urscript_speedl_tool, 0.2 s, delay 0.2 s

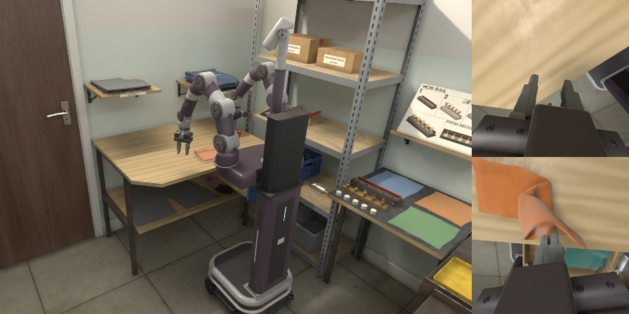R 23 761 2009, -8 99 9, 57 -3 82, 2. L -252 824 1753, -5 100 5, 98 6 -19, 38. Base. Camera 1744, 3 43 90, 100 -6 0

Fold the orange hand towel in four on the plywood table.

speedl(in_tool([-0.037, 0.070, 0.038, 0.04, 0.01, -0.71]), a=5) # right
rq_move(255) # right
speedl(in_tool([0.081, 0.040, 0.027, 0.00, -0.02, 0.44]), a=5) # left
rq_move(152) # left
set_base([0.000, 0.000, 0.00])
